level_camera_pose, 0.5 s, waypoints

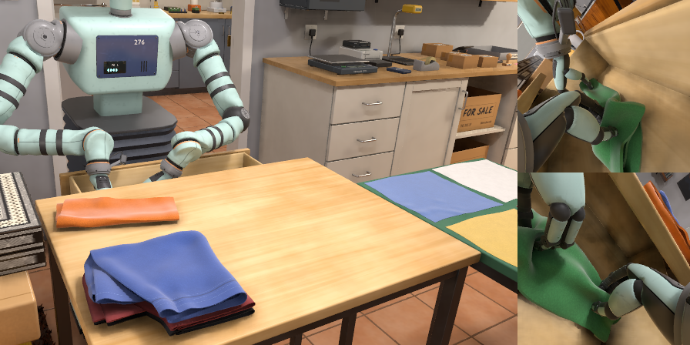R -376 629 1189, -12 99 4, 47 9 -88, 15, tips 11 26 104, 18 53 105, 4 55 105. L -265 629 1258, 0 100 0, 89 0 45, 13, tips 15 -27 105, 18 -55 106, 4 -51 105. Base. Camera 1311, 2 37 93, 100 -6 0
R406657547488599504547509412015t500500500i500500500m500500500 L434657564500600500589500545013t500500500i500500500m500500500 B500500500

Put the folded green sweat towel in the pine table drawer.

R406658547488599504547509412034t503491500i500507500m500506500 L435657565500600500589500545030t497508499i500495499m500492500
